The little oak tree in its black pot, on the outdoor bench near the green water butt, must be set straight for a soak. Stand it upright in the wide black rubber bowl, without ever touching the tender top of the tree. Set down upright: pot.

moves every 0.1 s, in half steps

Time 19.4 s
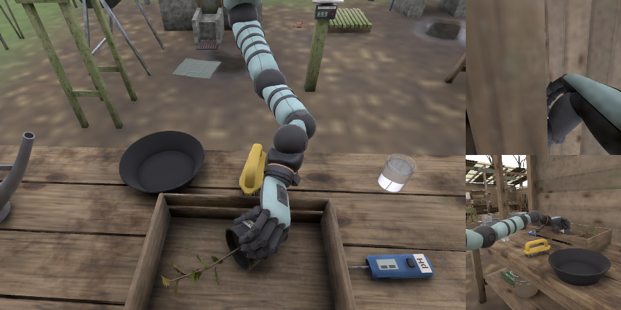C546 R506636318430560461530476408077t509489623i524580625m505580626r487573622l466573609e527620442

R510522507492514496500
Rt511513504m500494499
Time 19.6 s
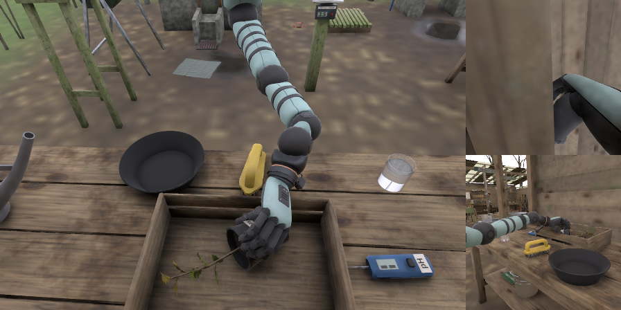C546 R506637319429560463525472407076t505490622i524580625m505580626r487573622l466573609e528616442

R506520506498502498500
Rt513513505
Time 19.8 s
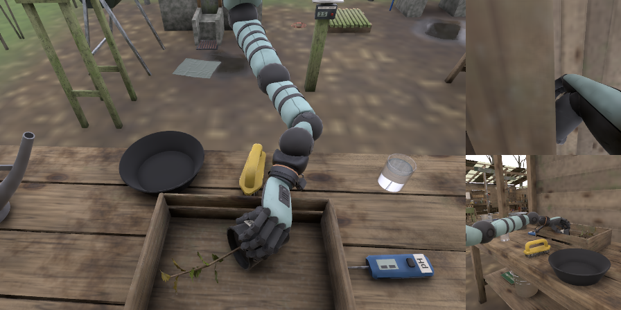C546 R506637319429560463525471407076t505489622i524580625m505580626r487573622l466573609e529617442

R506520506
Rt514513505
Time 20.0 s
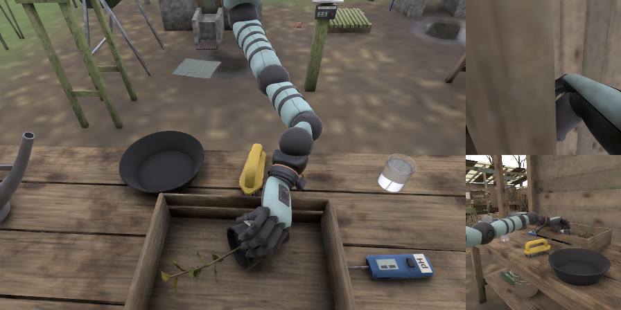C546 R506637319429560463525471407077t506489622i524581625m505580626r487573622l466573609e529617442

R506518504t510510504i499494500m500495499
R502512502500500500500t503503502i500498500m500498500
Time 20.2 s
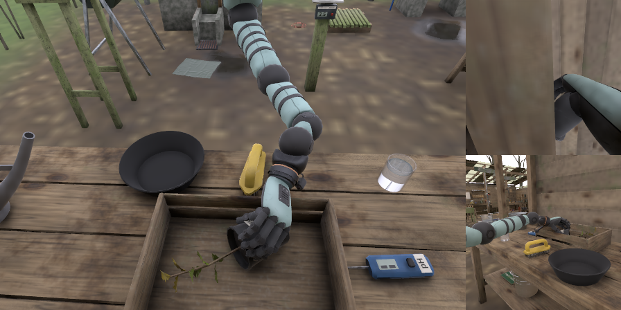C546 R506636319429560463525471407078t506488622i524581625m505581626r487573622l466573609e529617442

R500504498t499500500i500499500m500499500
R500502498498500502500i500499500m500500499r500501500l500501500
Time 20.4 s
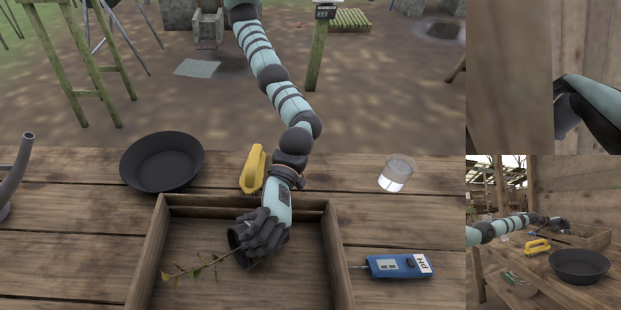C546 R506636319429560463525472407079t505487621i524582625m505581626r487573622l466573609e529616442

Rt501500500i500500499m500501500
R500502502498500500500i500501500m500502500r500502500l500502500
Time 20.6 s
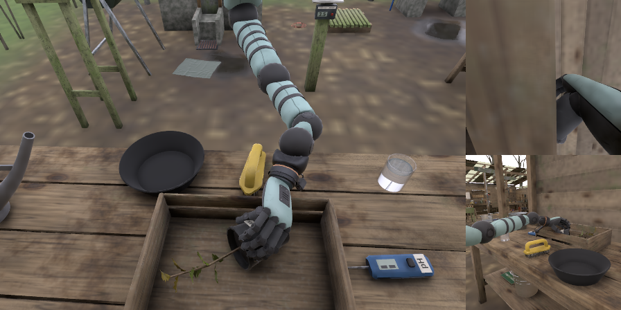C546 R506636319429559462525471408079t504487621i524582625m505581626r487574622l466574609e529616442

Rt501497499i500503500m500504500r500504500l499503500
Rt504493497i501508500m500508499r499508500l498508500
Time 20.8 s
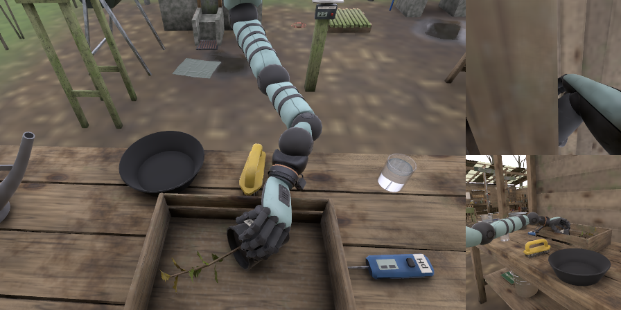C546 R506637319429559462525471408082t505487621i524583625m505583626r487575622l466575609e528617442

Rt506491496i501514500m500513499r499514500l498511500
Rt507491496i502518500m500517500r498517500l497514499
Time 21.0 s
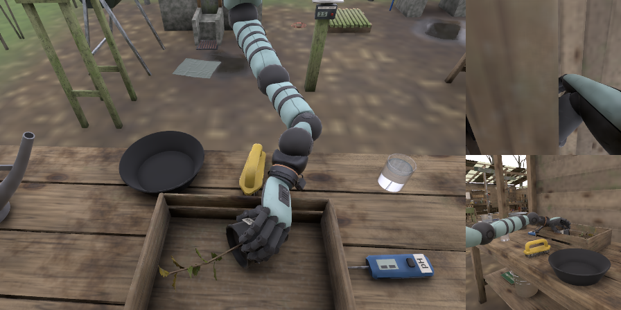C546 R506637319429559462525471408095t508481619i525591625m505590625r486583622l464583610e528617442

Rt507489496i502518497m500520498r498519500l497514496
Rt506489492i502514495m500517496r498521498l496518492
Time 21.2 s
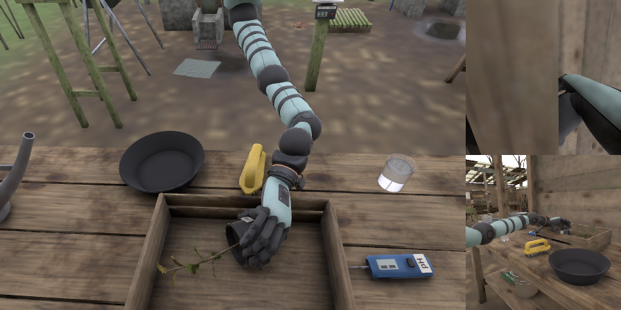C546 R506637319429559462525471408096t513475617i526605625m505603625r485595622l463592608e528617442

Rt505491490i501509495m500512496r498517496
Rt504497492m500506497r499512496
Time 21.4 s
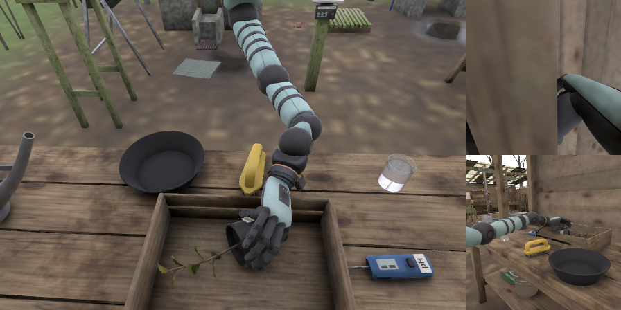C546 R506636319429559462525471408096t515466610i526608623m505612622r484608620l460603602e528617442

R500502498500498498500t504502498l499504497
R500502500502494494500t502499497i500504497l499504497
